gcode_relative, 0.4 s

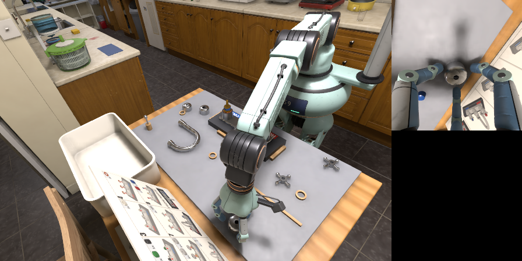R 698 228 900, 12 5 -99, 99 -6 11, 59, tips 0 -38 146, 33 18 147, -33 19 146. Base. Camera 896 406 1472, -41 -63 -66, -77 62 -12

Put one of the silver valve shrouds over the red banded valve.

G91 G1 X0.4 Y0.0 Z-6.5 A0.0 B0.0 C0.0 S59.4
